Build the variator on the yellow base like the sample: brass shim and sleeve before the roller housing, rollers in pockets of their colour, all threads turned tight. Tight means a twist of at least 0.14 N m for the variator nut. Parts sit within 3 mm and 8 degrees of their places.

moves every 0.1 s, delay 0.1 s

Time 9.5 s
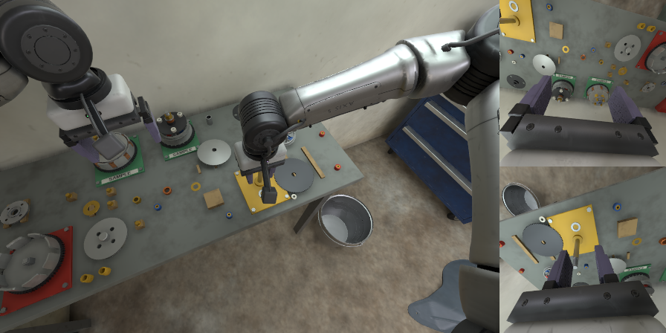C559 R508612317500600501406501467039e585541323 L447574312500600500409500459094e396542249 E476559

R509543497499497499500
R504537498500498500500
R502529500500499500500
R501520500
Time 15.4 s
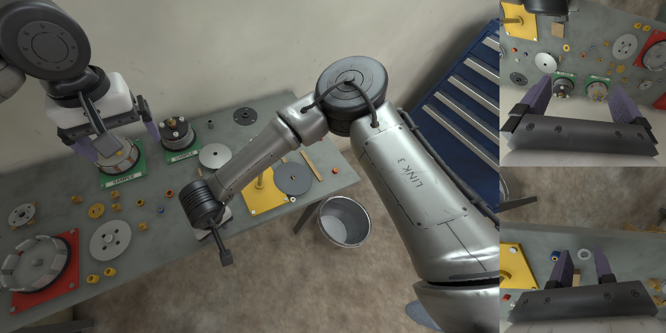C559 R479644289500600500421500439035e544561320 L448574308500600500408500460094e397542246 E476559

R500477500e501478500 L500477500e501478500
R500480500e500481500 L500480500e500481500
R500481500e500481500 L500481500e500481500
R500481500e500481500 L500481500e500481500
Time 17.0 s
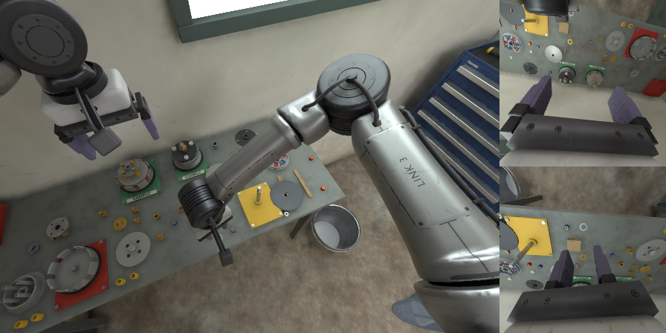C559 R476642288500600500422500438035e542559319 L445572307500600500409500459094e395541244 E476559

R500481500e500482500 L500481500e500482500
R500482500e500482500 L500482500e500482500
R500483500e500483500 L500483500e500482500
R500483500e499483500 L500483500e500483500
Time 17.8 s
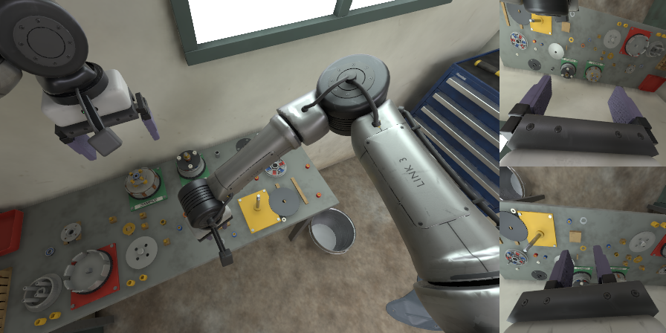C559 R476643289500600500421500438035e542560321 L445573308500600500409500459094e394542246 E476559

R500493500e499491500 L500493500e499490500
hold
hold
hold
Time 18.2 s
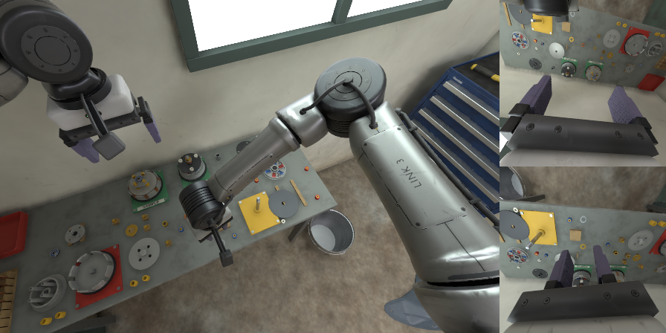C559 R479643293500600500420500440035e544559323 L448573312500600500408500461094e396540251 E476559

hold
hold
B501500498
B504500490
B509500477
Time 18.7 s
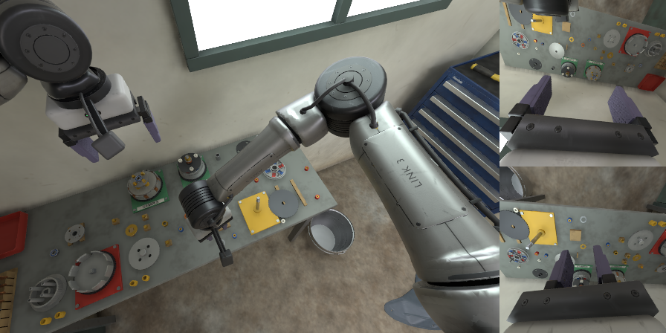C559 R479648289500600500421500439035e545564320 L448578308500600500408500460094e397545246 E476559

B515500463
B521500451
B525501441
B528503433
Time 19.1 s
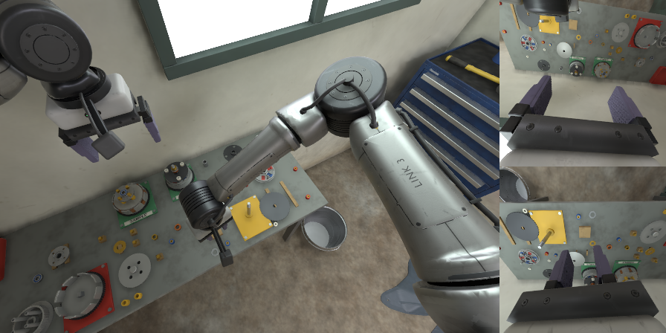C559 R476643293500600500420500440035e542559322 L446573312500600500408500461094e393540251 E476559

B530504429
B531505428
B529507430
B526509434
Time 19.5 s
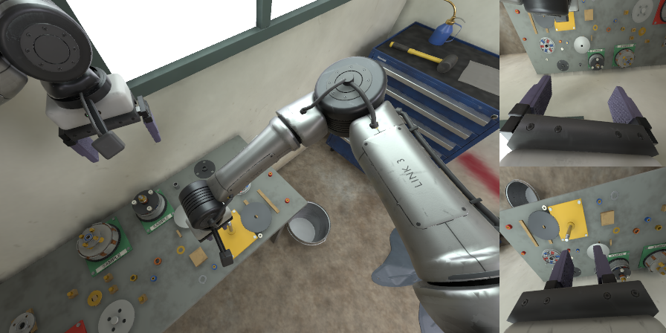C558 R478645291500600500420500440035e544560321 L447574311500600500408500461094e395541250 E476559

B522509442
B518507453
B514506465
B508504478
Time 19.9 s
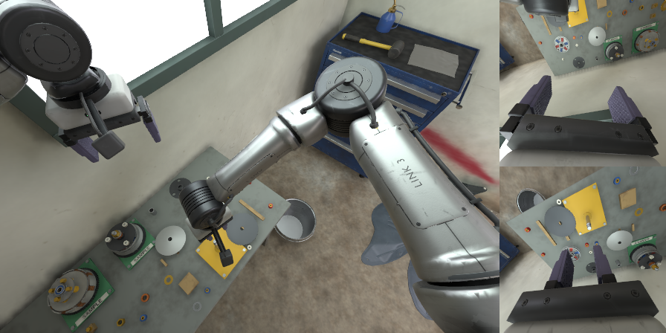C559 R476645289500600500420500440035e542561319 L446575308500600500408500461094e394542247 E476559

hold
hold
hold
hold
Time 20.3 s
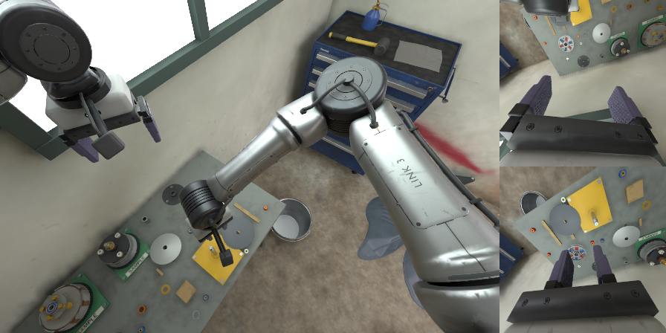C558 R475648290500600500422500437035e540564322 L444578309500600500409500458094e394545246 E476559

hold
hold
L500501500500501500460
R501501500 L501503500500504500460
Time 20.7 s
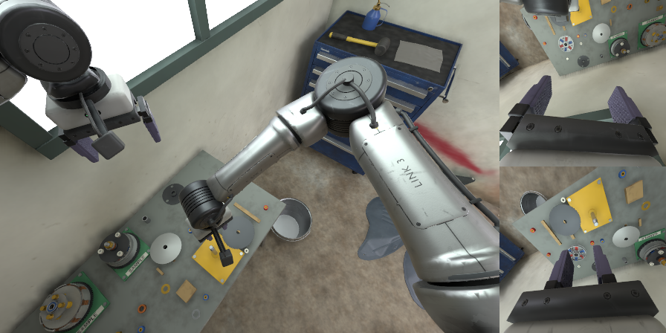C558 R475648290500600500422500438035e540564322 L444578309500600500409500458094e394545246 E476559

R502503500500499500500 L502507500500508500460
R504506500500498500500 L503514501500513500460
R506508500500498500500 L505521501500517500460
R507510500500498500500 L506525501500518500461
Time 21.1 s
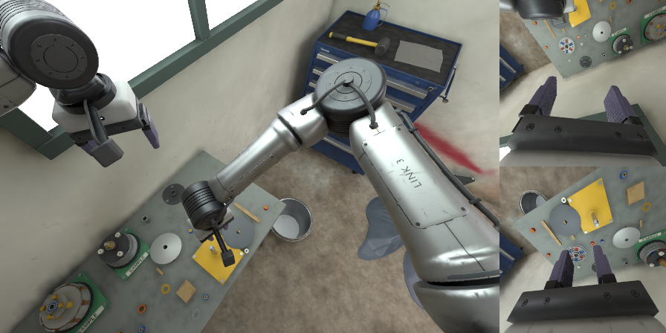C558 R476649290500600500423500436035e541564322 L445581309500600500405500470075e394547247 E476559

R507510500500498500500 L506527502500518500500
R507511500500498500500 L507528502500518500500
R507511500 L507528502500518500500
R508511500500498500500 L506529501500518500500e501514504
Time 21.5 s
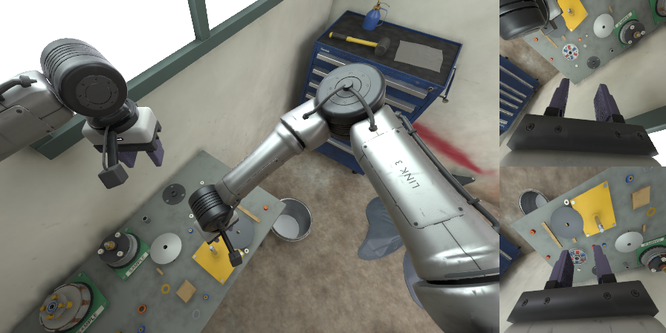C558 R479654290500600500425500434035e542567323 L448593310500600500400500497039e394554249 E476559

R507511500 L506529501500518500500e501512503
R507512500500498500500 L507529501500519500500
R508512500500498500500 L508530502500519500500
R509512500500498500500 L507530502500518500500
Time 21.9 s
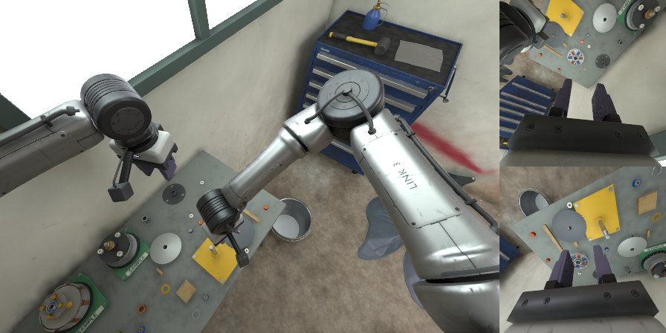C558 R482659290500600500427500432035e544570323 L451605310500600500403500525036e395561251 E476559

R508512500500498500500 L507530502500518500500
R507512499500498500500 L506531501500518500500
R508512499500498500500 L507531501500518500500
R508513500500498500500 L507531501500518500500
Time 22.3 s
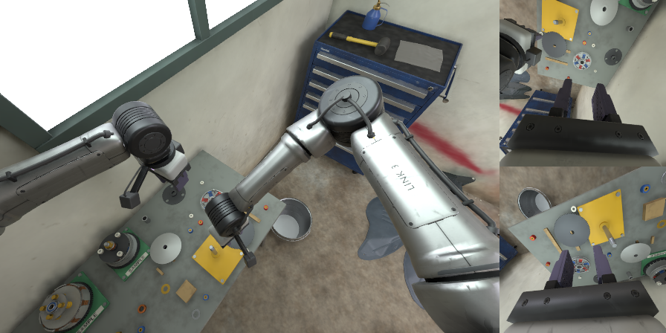C558 R486664290500600500429500430035e546573324 L454619311500600500414500551036e396569253 E476559

R508513501500498500500 L508530502501518500500
R508512500 L507530502501518500500e506514504
R508512500500498500500 L507531502500518500500e507512505
R508513500500498500500e507513500 L507531502500518500500
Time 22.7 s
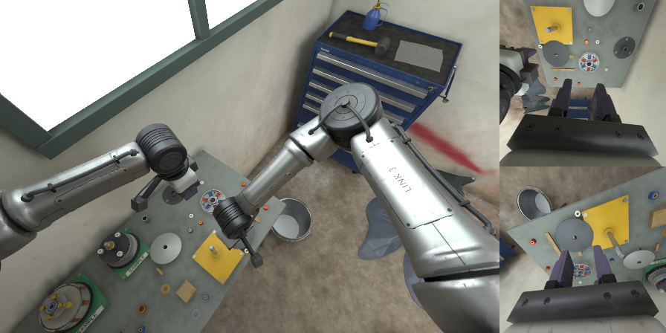C558 R490670290500600500431500428035e548577324 L457633312500600500432500573036e399576255 E476559

R508513499500498500500e512518500 L507532501500518500500
R507512500500498500500e511515500 L507531501500518500500
R508513500500498500500 L507532501500518500500
R508513500500498500500 L507530502500518500500
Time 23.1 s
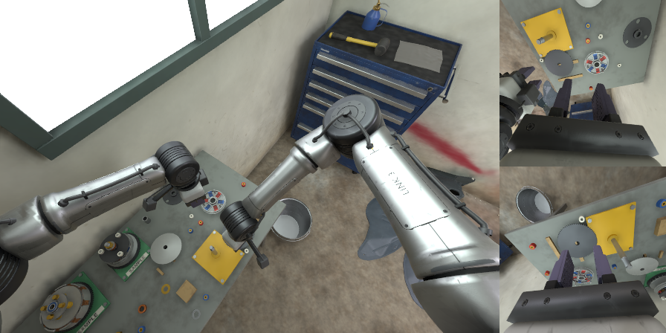C559 R494672291500600500432500427035e553580324 L461644314500600500456500590036e403579259 E476559

R508513500500498500500 L507531502500518500500
R508513500e510513499 L507531501500518500500
R508513500500498500500e514518498 L507531501500518500500
R508513500e512516498 L507531502500518500500
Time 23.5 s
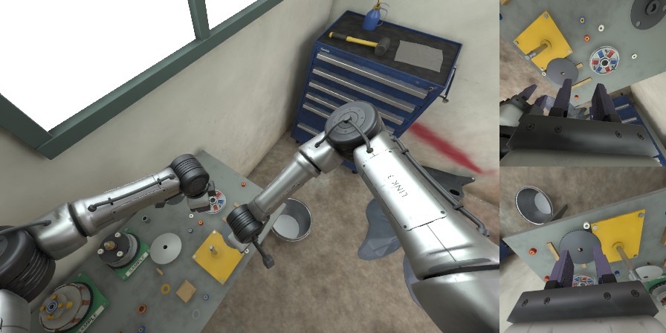C558 R496681290500600500435500424035e554588324 L463661313500600500481500598036e407590259 E476559

R508513500500498500500 L507531502501518500500
R508513500500498500500 L507531502501518500500
R507513500500498500500 L507531501500518500500
R507513500500498500500e509513497 L507531501500518500500
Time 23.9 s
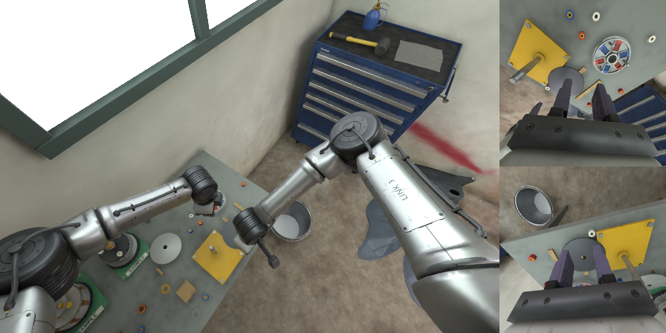C558 R500687290500600499438500422035e558593323 L466674314500600500509500600036e413598260 E476559

R507514500500498500500e514519495 L506530501500518500500
R508514500500498500500 L506530501500518500500
R507514500501498500500 L506529501500518500500
R505513500 L505527502500517500500
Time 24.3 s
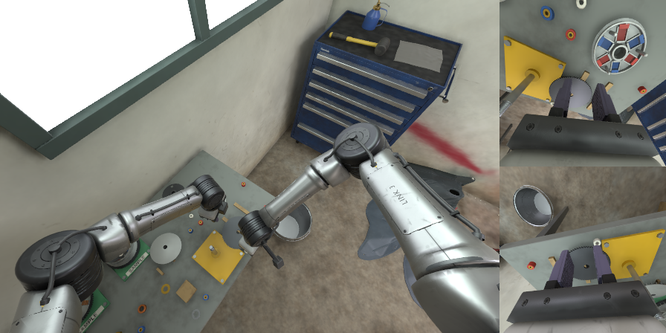C558 R503693290500600499440500420035e562600321 L469688315500600500536501593036e419606261 E476559

R505512500500499500500 L504523501501515500500
R504509500 L503516500501511500500
R502506500500499500500 L501510500500507500500
R500503500 L500504501500504500500
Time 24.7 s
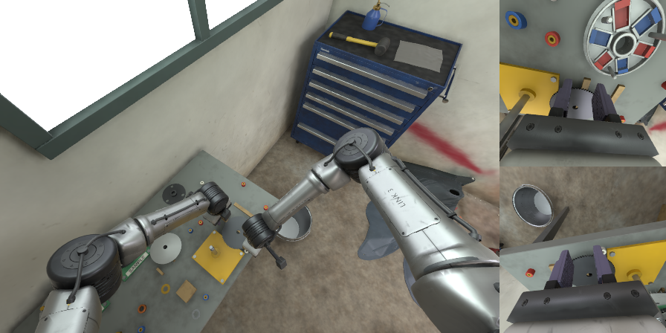C558 R505699290500600500441500419035e563603320 L471699315500600500556500583036e425612261 E476559

hold
hold
hold
R500504502500497500500e502503499 L499504499500496500500
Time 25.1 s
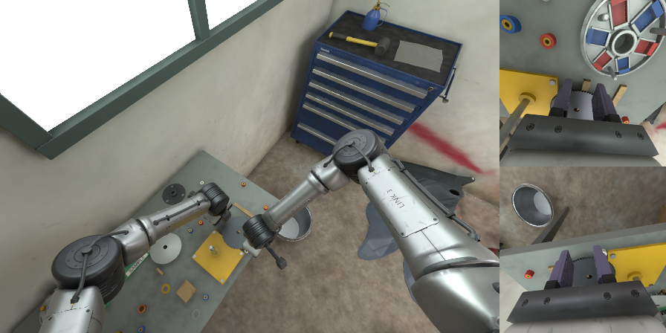C558 R505699290500600500442500419035e563603320 L471700315500600500559500581036e426612261 E476559

R500508504500495500500e504508497 L498508497500494500500
R500510504500495500500e505510496 L498510496500495500500
R500511503500497500500e504510496 L499510497500496500500
R499510502 L500510499
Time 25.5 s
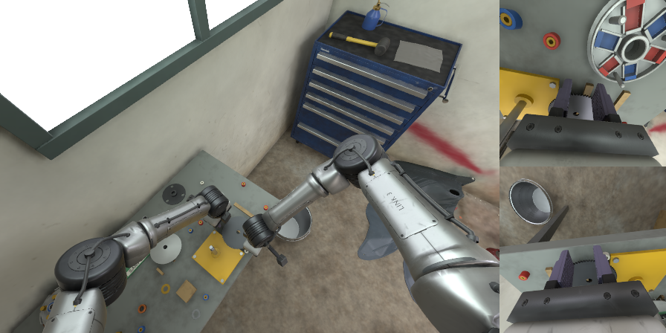C558 R505703292500600500447500415035e564606319 L470703314500600500553500585036e426614260 E476559

R499509501 L501509499
R497505502 L503505498
R496502503 L505502497
R495500503 L505500497
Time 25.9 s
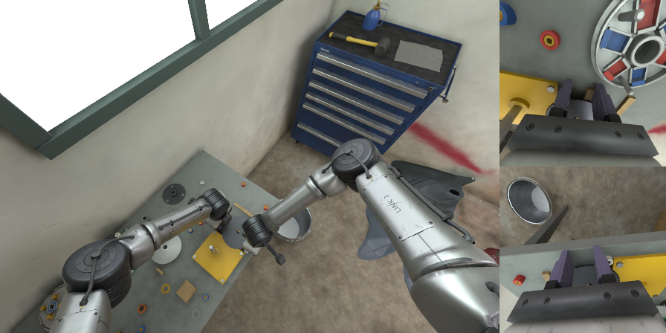C558 R504706293500600500447500415035e563609318 L471706313500600500552500585036e428616259 E476559

R495500503 L505500497e501497502
R495500504
hold
hold
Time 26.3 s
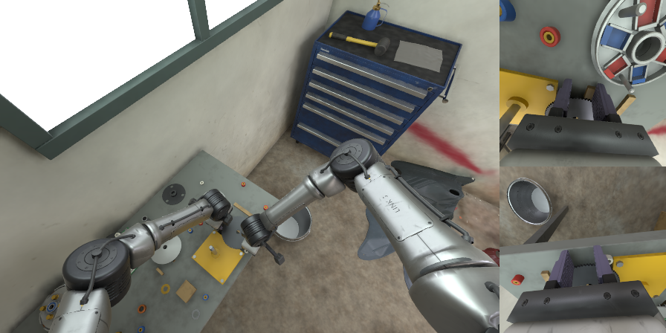C558 R504706293501600499447500415036e562609318 L471706313499600501551500586036e428615260 E476559

R495489504 L505489497
R495477504 L505477497
R495462505 L505464498
R495453504501500502500 L505455497
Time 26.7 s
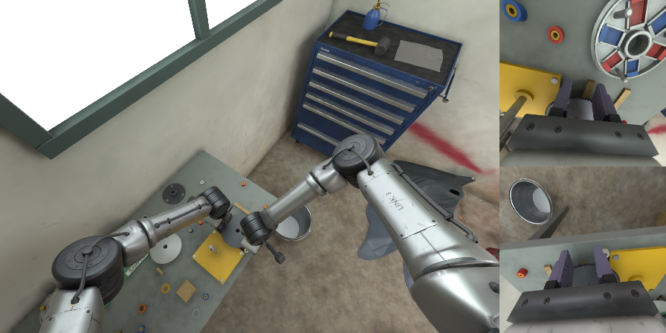C558 R504700293501600499447500415036e563606319 L471699313498600501551500586036e425613261 E476559

R493449501 L503450495499502498500e479469504
R488450497501502502500 L500451492499503498500e478468502
R480455489501504501500 L493457486499505498500
R473463481501506501500 L487466480499507498500
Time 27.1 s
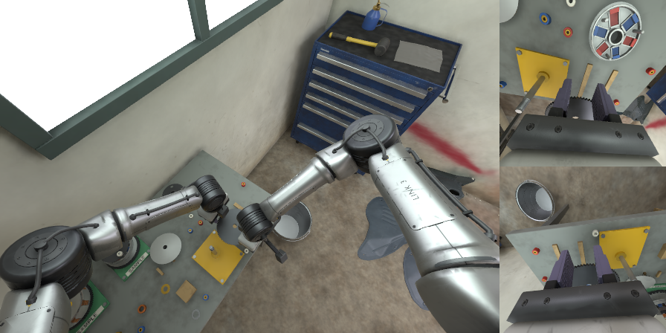C558 R502679291501600499445500416036e566595323 L470679312499600501553500585036e416600262 E476559

R466476473501507502500 L482479474498509499500
R463489470501508502500 L479491471498509499500
R464501472501508502500 L480502472498509498500
R468509477501507502500 L483510475499508498500
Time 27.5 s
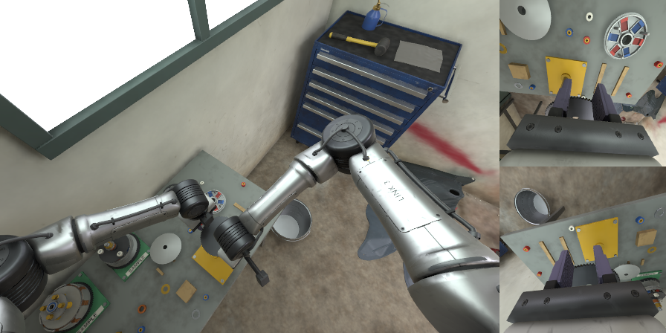C558 R489672278501600499436500423036e553594322 L460671302498600501562500578036e403592256 E476559

R479511486501505501500 L492513482499506498500
R488509495 L499512489
R494505502 L503507494498502499500
L504503496
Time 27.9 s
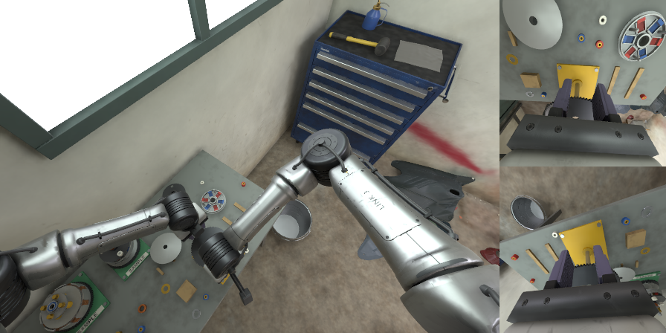C558 R483677271502600499432500427036e543601318 L455676297499600502567499574036e397594251 E476559

hold
hold
R496501505502500503500 L504503496499501499500
R496505505503500503500 L504508497500501500500e503502502
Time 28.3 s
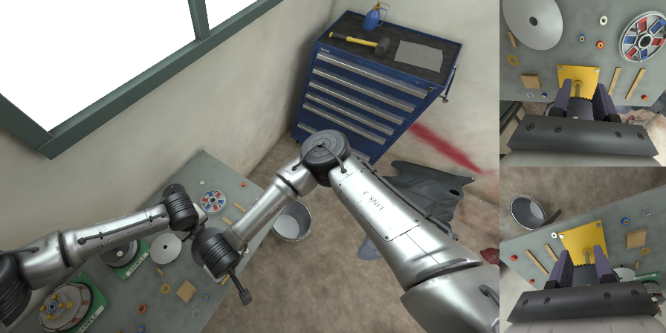C558 R483677271501600499432500427036e542602318 L455677297499600501567500574036e398594251 E476559

R496511505 L505514496e505507502
R496516505 L505518496e505509501
R496516504 L505518496
R496515505 L505518496
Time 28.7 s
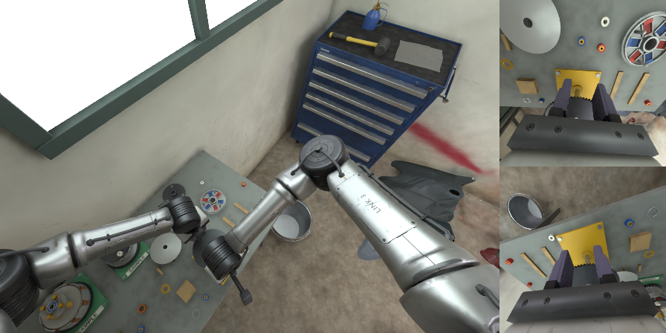C558 R482683271500600500432500427036e542605317 L455683297497600502567500574036e399597251 E476559

R496523505 L505525496
R496532505 L505534496
R496535504 L505537496
R496532504 L505534496
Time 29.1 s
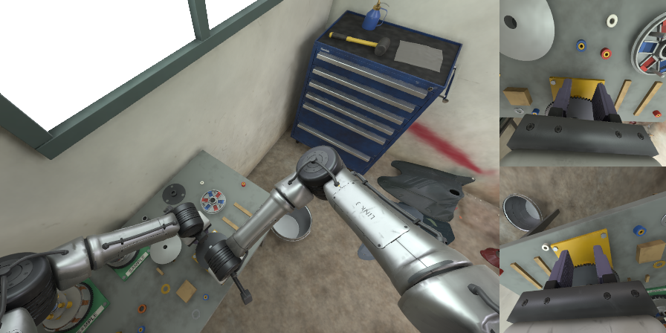C558 R482695271500600500432500427036e542611314 L454695297498600502567500574036e403604251 E476559

R497523505 L505525496
R497513505 L505515496
R496505505 L504507496
L504503496
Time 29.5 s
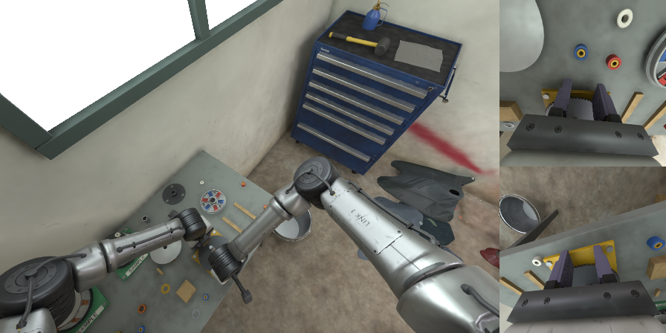C558 R483704271500600500432500427036e541617310 L455704297498600502567500574036e406611251 E476559

hold
hold
R500500501 L500502500
R503498498 L497500503
R503487496501501501500 L495488504
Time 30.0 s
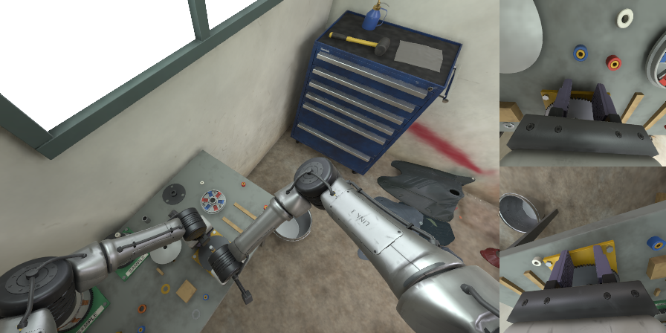C558 R483704271499600501432500427035e542617310 L454704297498600502568500573036e407611250 E476559

R500474497 L495474503500501500500e490481503
R493463500500502501500 L492462503500502500500
R486456501499503501500 L487456503499502501500
R475458500499504500500 L479459504499504501500
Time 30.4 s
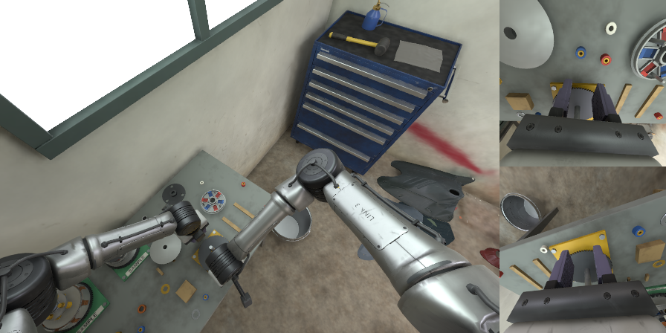C558 R481692270498600501430499428035e542612313 L451692299498600501569500572036e402604251 E476559

R465466501499505500500 L472467505498505501500
R457478501498506501500 L464480505498506501500
R452489502498506502500 L460492506498507501500
R451502501498507502500 L459504506498507501500
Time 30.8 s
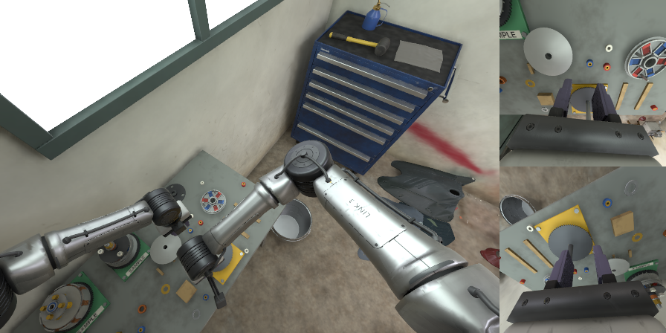C558 R465679270497600499425497434035e533605313 L438680301497600499575503566036e394594247 E476559

R451511501498507501500 L460513506498507502500e495501494
R453519502498506501500 L462522506498506502500e500507497
R456525502499506502500 L465527506499506501500e503513499
R465530502499505502500 L472531504499505501500
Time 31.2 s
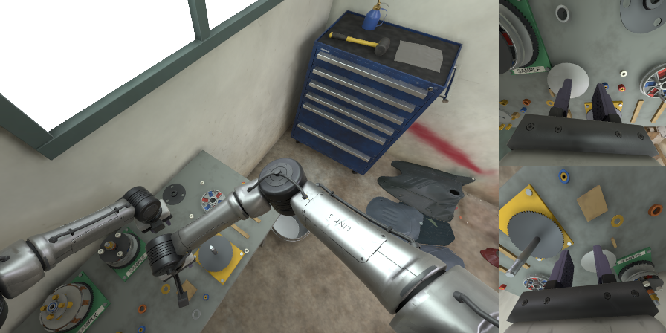C559 R445681272495600496418494443035e520606304 L422683305495600497582506557036e392591246 E476559

R473531501499504501500 L479532503499504501500
R484526501500503501500 L489525502500503501500
R493518501 L495517501
R499509501 L498508501
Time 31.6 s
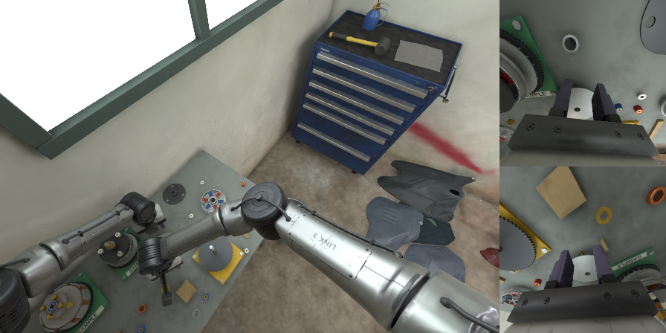C558 R434696271493600495416492447035e510617293 L413698304493600496584508553036e395602245 E476559

L500502501500500500500
R500501501
hold
R500501500 L501502499
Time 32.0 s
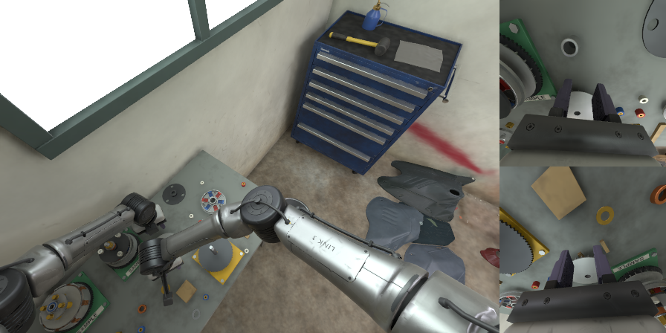C558 R434697271493600496416492447035e509618291 L412699305493600496584508553036e396604245 E476559

R500507500500501500500 L501507499
R500513501 L501512499499501501500
R500514501 L501513499
R500513501500500501500 L501512499
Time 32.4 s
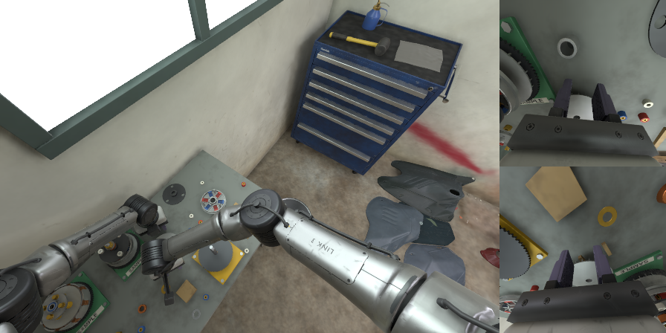C558 R434701272493600496415492448035e509619290 L413703304492600495585509552036e397606245 E476559

R499510501 L500510498
R499508501 L501508498
R497504503 L502505497
R497501505 L503501496
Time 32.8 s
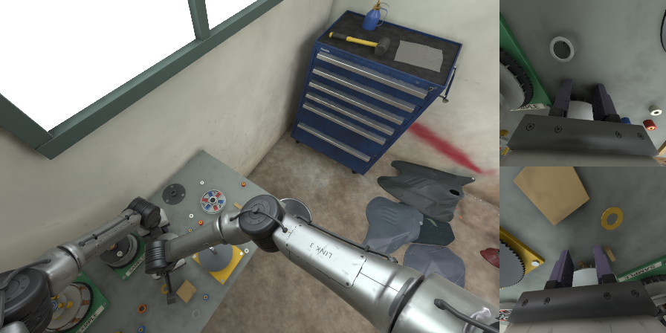C558 R433705272492600496415491448035e509622287 L413707304492600495585509552036e399609245 E476559

R497500506 L503500495
R497500505 L502500496
L502501495
hold
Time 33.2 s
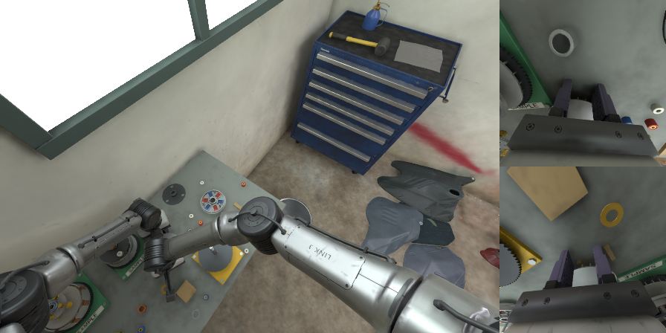C558 R432705273493600495416491447035e508622286 L414707303492600496585509552036e398609245 E476559

hold
L503501496
R499498505 L503500496
R499489505501501500500 L503491496
R498478506 L503480496e490484499
R499465506 L503466497499499499500e485475498
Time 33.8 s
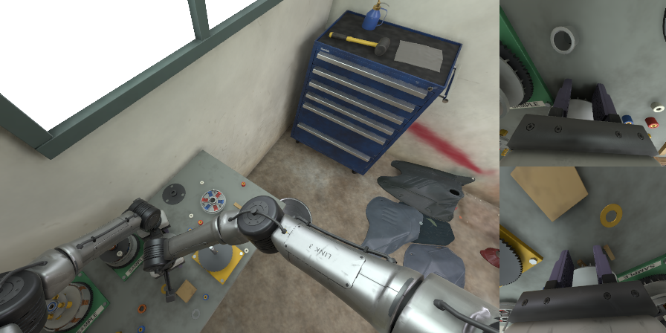C558 R432704273493600495416491447035e508621287 L414705302492600496585509552036e397607244 E476559

R504456506501500500500 L507457497499498499500e482470495
R514455505502498500500 L516455495499496498500e484473495
R524459505502496499500 L525459493499495498500e489475498
R534466504502495499500 L534465492500494498500e495480502
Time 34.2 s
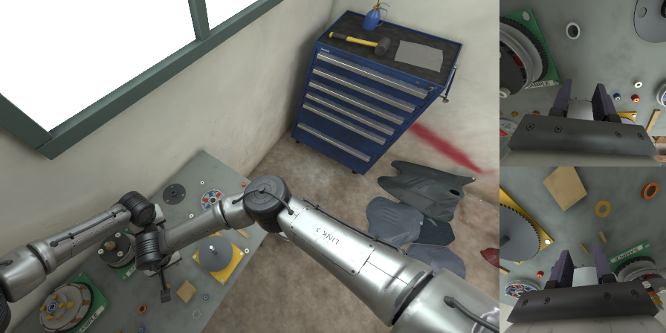C558 R435687273493600495416492446035e512612297 L416688302492600497584508554036e391596243 E476559

R540473503502495499500 L539472491500493497500e500486505
R544480503502494499500 L543479490500493497500
R546486502502494498500 L545485489500493497500
R547491502503494498500 L547490489500493497500
